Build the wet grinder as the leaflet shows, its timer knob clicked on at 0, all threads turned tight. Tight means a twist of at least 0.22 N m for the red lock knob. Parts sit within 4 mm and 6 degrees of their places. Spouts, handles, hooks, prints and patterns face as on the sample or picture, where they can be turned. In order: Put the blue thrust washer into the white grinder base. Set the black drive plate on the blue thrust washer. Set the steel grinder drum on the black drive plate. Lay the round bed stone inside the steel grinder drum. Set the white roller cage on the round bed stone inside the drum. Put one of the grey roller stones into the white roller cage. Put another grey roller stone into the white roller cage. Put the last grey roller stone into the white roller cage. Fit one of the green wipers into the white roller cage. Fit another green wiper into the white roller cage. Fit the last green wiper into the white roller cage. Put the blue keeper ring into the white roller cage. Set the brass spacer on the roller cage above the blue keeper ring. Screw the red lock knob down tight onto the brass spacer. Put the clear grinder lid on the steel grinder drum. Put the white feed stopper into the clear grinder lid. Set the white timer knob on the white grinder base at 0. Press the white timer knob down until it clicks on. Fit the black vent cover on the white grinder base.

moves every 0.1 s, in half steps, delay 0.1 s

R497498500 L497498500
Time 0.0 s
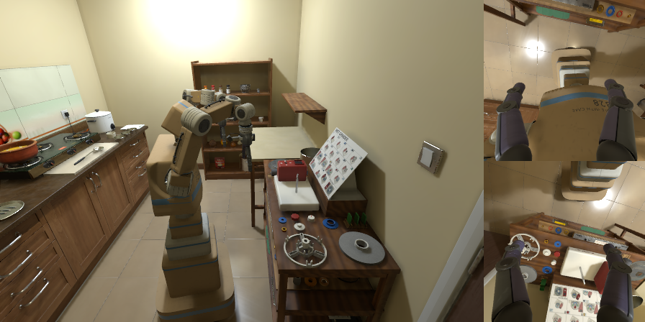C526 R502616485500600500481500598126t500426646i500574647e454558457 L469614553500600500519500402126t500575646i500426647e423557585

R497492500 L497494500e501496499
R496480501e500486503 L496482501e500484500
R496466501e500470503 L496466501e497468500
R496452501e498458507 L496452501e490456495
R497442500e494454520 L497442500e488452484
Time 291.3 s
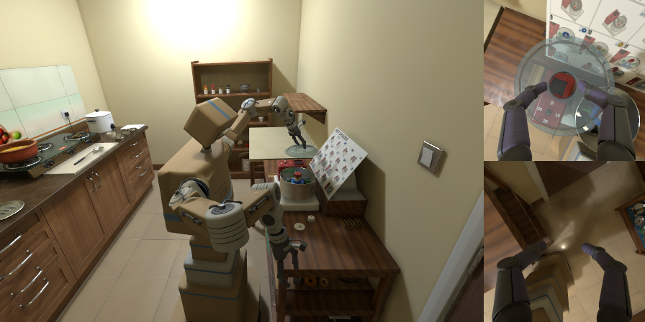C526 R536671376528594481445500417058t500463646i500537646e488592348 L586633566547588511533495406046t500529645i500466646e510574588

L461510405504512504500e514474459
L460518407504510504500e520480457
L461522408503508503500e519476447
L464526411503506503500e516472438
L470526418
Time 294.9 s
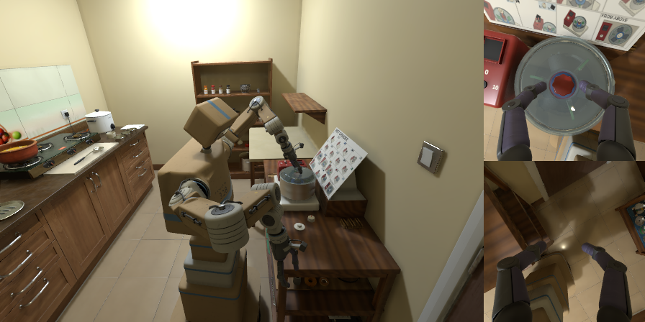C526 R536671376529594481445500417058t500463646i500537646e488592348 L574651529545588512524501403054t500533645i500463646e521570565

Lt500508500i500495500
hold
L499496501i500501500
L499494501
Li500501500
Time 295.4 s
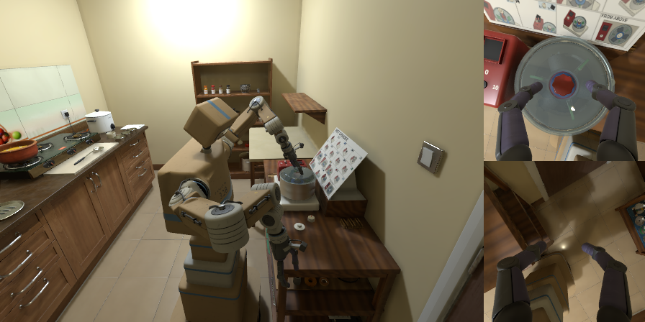C526 R536671376529594481445500417058t500463646i500537646e488592348 L574651529545588512524501403071t500543645i500456646e521569565

hold
hold
L497476500
L495458494
L484458460500502500500e489474464
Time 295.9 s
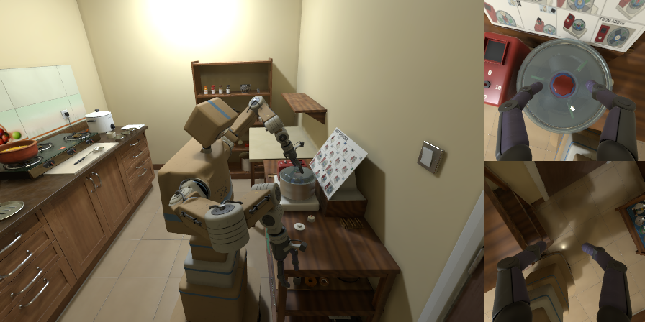C526 R536671376529594481445500417058t500463646i500537646e488592348 L574647528545588512524501403070t500543645i500457646e519568565

L476472424500506500500e497474435
L471484401500508500500e503482418
L471494396500510500500e506492415
L473504394500514500500e507500417
L473514397499516501500e507506420
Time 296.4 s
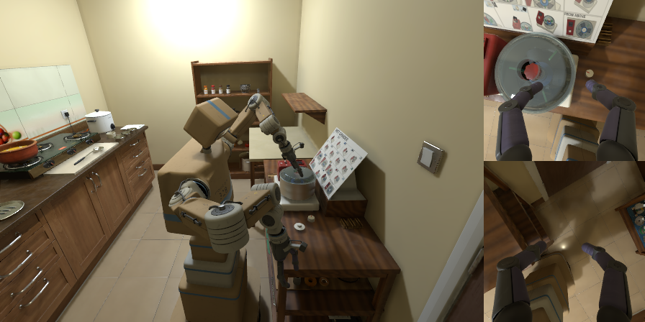C526 R536671376529594481445500417058t500463646i500537646e488592348 L568644503546588509516502401070t500543645i500457646e519563545

L475532403497520500500
L482550413499524499500
L486572429499528499500
L491590446497532500500
L496598455497532500500
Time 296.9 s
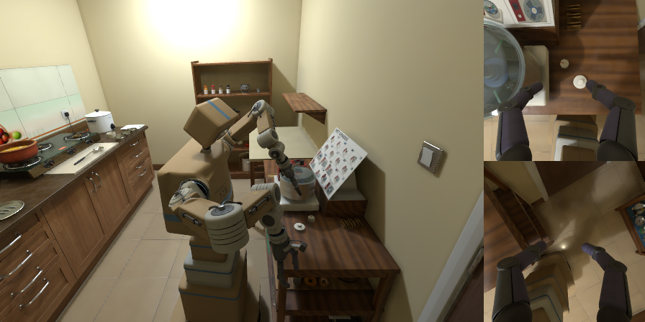C526 R536671376529594481445500417058t500463646i500537646e488592349 L564659481547588498494501400070t500543645i500457646e525571530

L500596459497528500500
L503594462497524500500
L508590468499520499500e528564471
L508570479499516499500e519550479
L507546490499510499500
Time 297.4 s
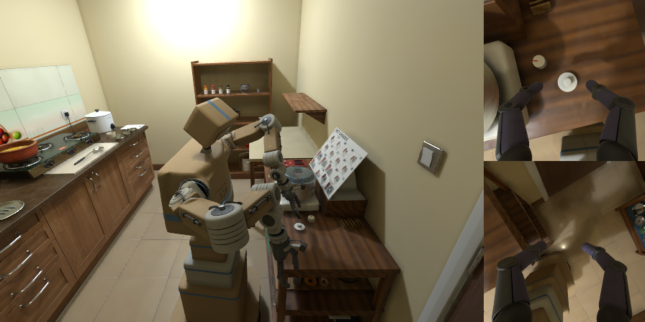C526 R536671376529594481445500417058t500463646i500537646e488592348 L565683471545588488474501404070t500543645i500457646e533587521

L504522499
hold
hold
hold
hold
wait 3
